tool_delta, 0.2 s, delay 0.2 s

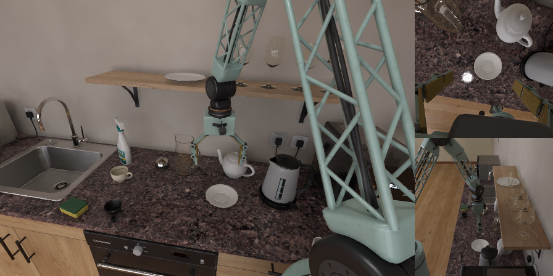R 70 508 732, 5 100 3, 100 -4 -5, 176. Base. Camera 714, 2 46 89, 100 -5 0

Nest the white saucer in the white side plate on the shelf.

R504520595505495512500 B500500500
